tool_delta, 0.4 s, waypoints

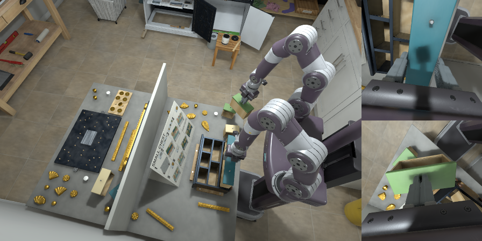R 409 993 698, -1 100 0, 58 1 -82, 5. L 302 1051 359, 0 100 0, 98 0 -21, 56. Base. Camera 1255, 2 87 49, 100 -3 0

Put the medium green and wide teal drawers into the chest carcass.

R500500500500500500495 L502499524500500499484 B500500500
